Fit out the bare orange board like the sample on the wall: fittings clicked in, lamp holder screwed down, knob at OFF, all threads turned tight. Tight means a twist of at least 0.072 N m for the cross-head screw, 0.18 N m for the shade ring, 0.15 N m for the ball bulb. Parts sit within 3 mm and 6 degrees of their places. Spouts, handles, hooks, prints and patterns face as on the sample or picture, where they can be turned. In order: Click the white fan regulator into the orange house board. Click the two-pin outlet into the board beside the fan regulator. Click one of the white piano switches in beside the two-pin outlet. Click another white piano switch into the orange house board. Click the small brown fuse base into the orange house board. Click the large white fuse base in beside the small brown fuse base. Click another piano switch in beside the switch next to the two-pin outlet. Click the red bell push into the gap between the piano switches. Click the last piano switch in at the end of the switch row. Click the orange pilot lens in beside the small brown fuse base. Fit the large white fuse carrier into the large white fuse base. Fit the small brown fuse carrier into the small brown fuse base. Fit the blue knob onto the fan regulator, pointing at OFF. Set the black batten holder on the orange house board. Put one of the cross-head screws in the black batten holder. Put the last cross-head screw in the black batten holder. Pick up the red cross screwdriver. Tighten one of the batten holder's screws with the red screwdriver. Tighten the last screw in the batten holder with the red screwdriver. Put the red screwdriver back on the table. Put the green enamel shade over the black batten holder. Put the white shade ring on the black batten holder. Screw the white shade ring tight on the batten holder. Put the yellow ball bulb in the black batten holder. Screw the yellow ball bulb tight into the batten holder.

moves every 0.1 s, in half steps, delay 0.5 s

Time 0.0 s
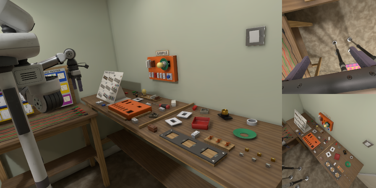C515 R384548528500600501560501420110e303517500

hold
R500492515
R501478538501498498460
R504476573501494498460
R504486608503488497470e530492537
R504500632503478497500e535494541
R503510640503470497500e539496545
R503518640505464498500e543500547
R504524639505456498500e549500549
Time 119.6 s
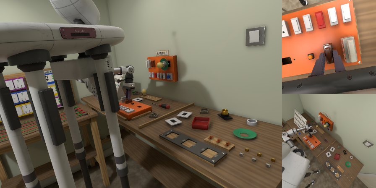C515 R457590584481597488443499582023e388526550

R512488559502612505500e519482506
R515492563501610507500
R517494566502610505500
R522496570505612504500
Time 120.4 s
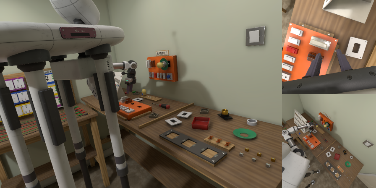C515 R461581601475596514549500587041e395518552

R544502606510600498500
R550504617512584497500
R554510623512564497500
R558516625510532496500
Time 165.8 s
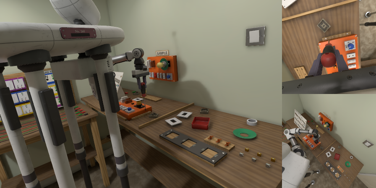C515 R490561537500600500418501443032e403519556

hold
R499474502502500501490e495464487
R498450506502492501500e490440476
R489452515502460501500
R484472522500428500500
R487490521500430500500
R493500512500450500500e487492490
R496504505500472500500e495510502
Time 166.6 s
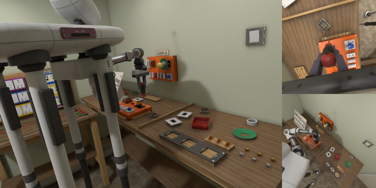C515 R490560537500600500418501443031e403517556

R499504502500486500500
hold
hold
R500500500498500499500
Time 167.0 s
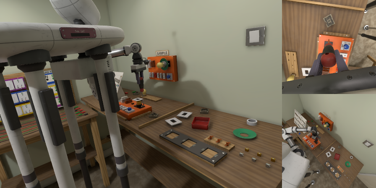C515 R488553541500600501446501416031e398505549

hold
R497500503
R487498516
R477498529
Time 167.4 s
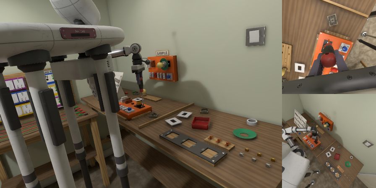C515 R487553541500600501458501409031e398506549

R482502523
R494506508
R500510500
R500514500500508500500
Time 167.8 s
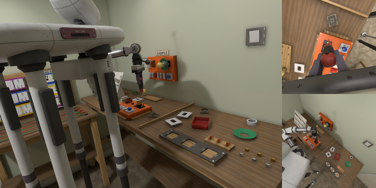C515 R487554542500600501458500409031e397507549

R499512502500550500500
R500508500500594500500
R502506501500618500500e507538518
R502506501500622500500e506524511
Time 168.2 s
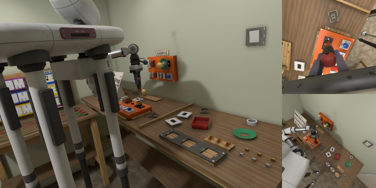C515 R484554546500600500458501409031e394508548

R502506501500624500500e501516507
R502506501498624499500e500502500
R502506501497624501500e496496498
R500506500500622500500e502504501
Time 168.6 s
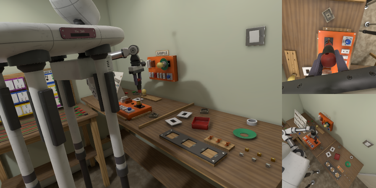C515 R484555546500600501430501429031e395514550

R500506500500622500500e501508503
R500506500499624502500e503506503
R503506499499624502500e503502503
R501506498499624502500e501492498
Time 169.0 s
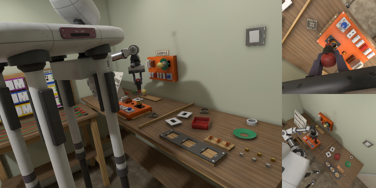C515 R484555546500600501400500510031e396516552

R501506498499624502500e501502503
R498506499500622500500e502504501
R498506499500622500500e501498498
R500506500499624502500e500498500
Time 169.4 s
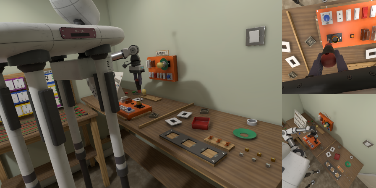C515 R484555546501600501445500583031e396517552

R501506498501624503500e503502503
R498506499502624501500e501496498
R498506499500624500500e499506502
R498506499500622500500e501508503
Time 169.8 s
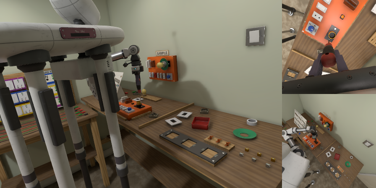C515 R484555546501600500540499592031e396516552

R500506500502622501500e501496498
R500506500500624500500e499496497
R499506502500624500500e500502500
R499506502500624500500e502514505
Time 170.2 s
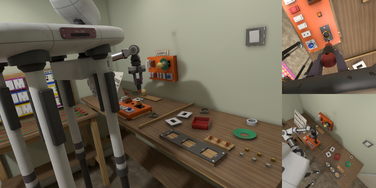C515 R484555545500600500593500536031e396516552

R499506502500622500500e502514505
R499506502500614500500
R500506500500574500500
R500506500500530500500
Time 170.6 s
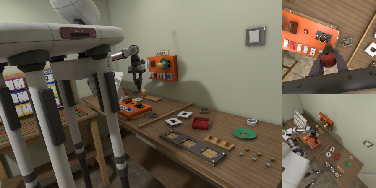C515 R484556545500600501581500441031e396516552

hold
hold
R502498501
R502492501500492500500e500486496
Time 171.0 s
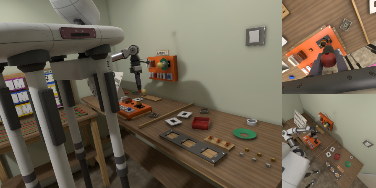C515 R484556545500600501518501402031e397520553

R500492500500452500500e493466486
R501496498500410500500e486448477
R501498498500388500500
R503498499500384500500
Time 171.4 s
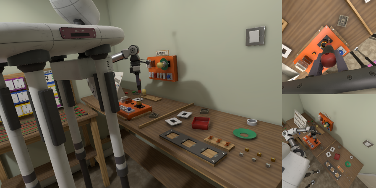C515 R484556545500600501505501400031e397522554

R500500500500382500500e490460478
R500500500500382500500e497478488
R502500501500382500500e500490496
R502500501500384500500e501504503
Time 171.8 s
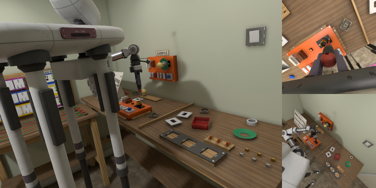C515 R484555545500600501547501412031e395512550

R502500501501384498500e501506503
R502500501501384498500e498500499
R500498500500382500500e500500500
R500500500500382500500e501504503
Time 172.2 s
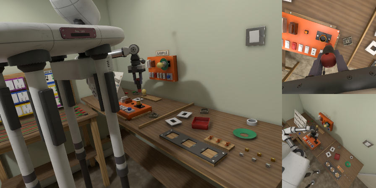C515 R484555545500600501595501467031e395507547

R501500503500382500500e500498500
R499500502500382500500e500498500
R499498502500382500500e499504502
R499500502500384500500e498502499
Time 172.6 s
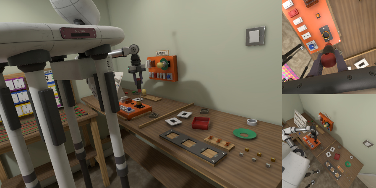C515 R484555545500600501581499559031e395507547

R499500502500384500500e499498497
R498500499500382500500e497504501
R498498499500382500500e499504502
R500500500500382500500e499496497
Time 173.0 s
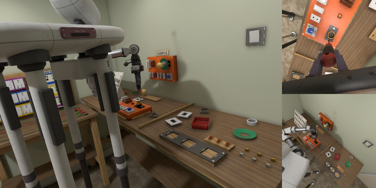C515 R484554546500600501508499600031e395507548

R500500500500382500500e498500499
R498500499500390500500e498500499
R498506499500430500500e499504502
R500512500500482500500
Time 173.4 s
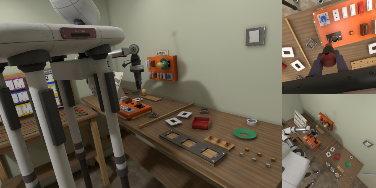C515 R484554546500600501438500579031e395507547

R500510500500544500500
R500506500500592500500
R502506501499614502500
R502506501499618502500e508532517
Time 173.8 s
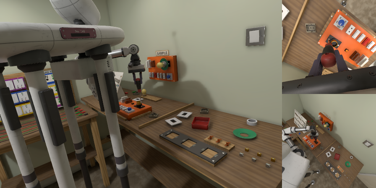C515 R484554546500600501400500507031e394507547

R500506500499620502500e502512505
R500506500500620500500e499508502
R500506500500620500500e498500499
R500506500499620502500e501502503
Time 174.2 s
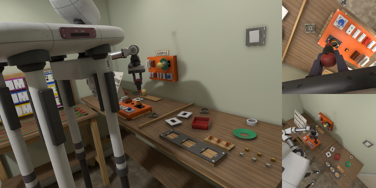C515 R484556546500600501404500528031e395512550

R501506498499620502500e503504503
R500506500499620502500e501494498
R500506500499620502500e499502502
R498506499500620500500e497506501
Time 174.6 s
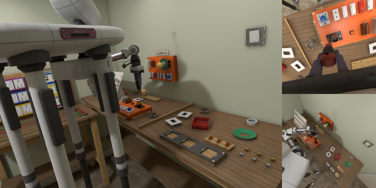C515 R484556546501600501467499595031e396516552

R498506499500620500500e499496497
R498506499500620500500e502504501
R498506499502620501500e502502501
R500506500499622502500e496496498
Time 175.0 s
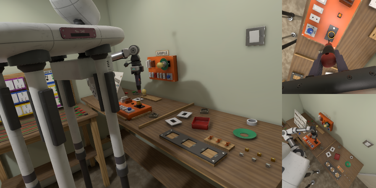C515 R484556546500600501541499591031e396516552

R499506502499620502500e499504502
R498506499500620500500e500504500
R497506501500620500500e498502499
R499506502500620500500e499506502
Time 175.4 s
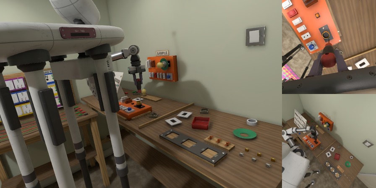C515 R484556545501600500596499529031e396517552

R499506502500620500500e506528511
R499506502500612500500
R500506500500574500500
hold
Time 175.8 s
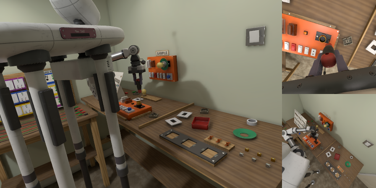C515 R484556545500600500584500446031e396517552

hold
hold
R502498501
R502492501500494500500
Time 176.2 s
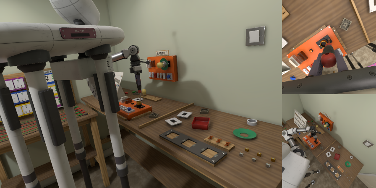C515 R484556545500600501516501401031e397521554

R500492500500454500500
R500494500500410500500e483448478
R500498500500388500500
R501500498500384500500
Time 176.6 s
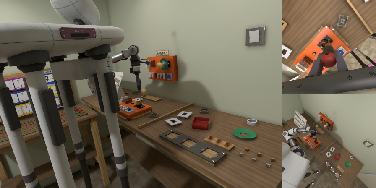C515 R484556545500600501504501400031e398523555

R501500498500382500500
R502500501500382500500e493464480
R502500501501382498500e498492495
R502500501501384498500e500502500
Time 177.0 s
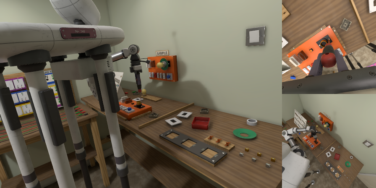C515 R484555545500600501536501407031e397518553

R502498501500384500500e500498500
R500498500498382499500e502502501
R500500500500382500500e501504503
R499502502500382500500e503498499
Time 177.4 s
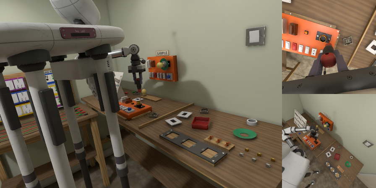C515 R484555545499600501594501466031e395506547

R501500503500384500500e500500500
R499498502500382500500e499504502
R499500502500382500500e500500500
R499500502500382500500e498498499
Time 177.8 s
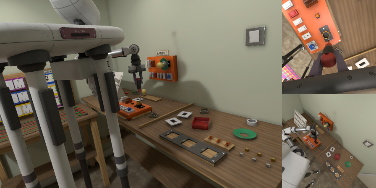C515 R484554545500600500588500548031e395507547

R500500500500384500500e499504502
R500500500500384500500e500502500
R498500499500382500500e499498497
R497498501500382500500e500502500
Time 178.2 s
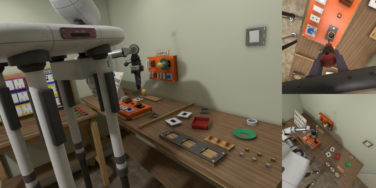C515 R484555546500600501521499598031e395507547

R498498499500382500500e499504502
R500502500500390500500e500500500
R500508500500430500500
R500512500500482500500
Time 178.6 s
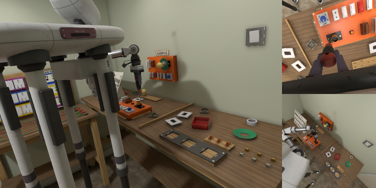C515 R484555546500600500440500580031e395507547

R500508500500544500500
R500506500500590500500e507540520
R502506501500614500500
R502506501500620500500e510548524
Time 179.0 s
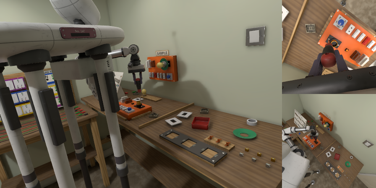C515 R484555546500600501400500509031e394507547

R500506500500620500500e506524511
R500506500500620500500e501506503
R500506500500620500500e501508503
R500506500499620502500e502500501
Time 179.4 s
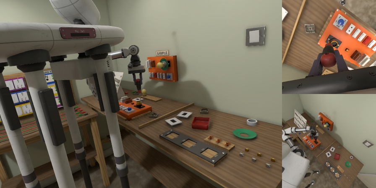C515 R484556546500600501404500529031e395511549

R500506500499620502500e502500501
R501506498500620500500e501506503
R501506498500620500500e500500500
R500506500500620500500e500502500
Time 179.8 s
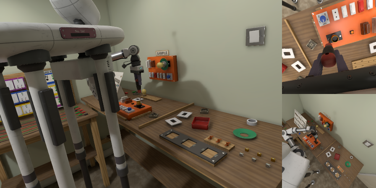C515 R484556546501600501459499591031e396516552

R498506499500620500500e502504501
R498506499500620500500e496500498
R498506499500620500500e500502500
R500506500500620500500e502504501
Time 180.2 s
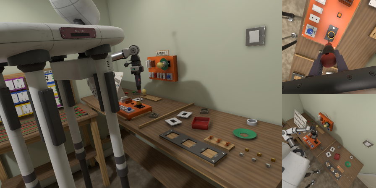C515 R484556546501600501542499591031e396517552

R500506500500620500500e499496497
R499506502500620500500e501506503
R497506501500620500500e499506502
R499506502500622500500e503520508
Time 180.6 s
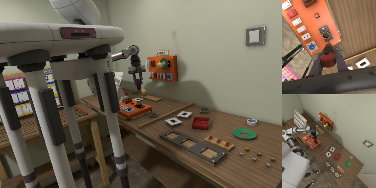C515 R484556545501600500596499527031e396516552

R500506500500622500500
R500506500500612500500
R500506500500572500500
hold
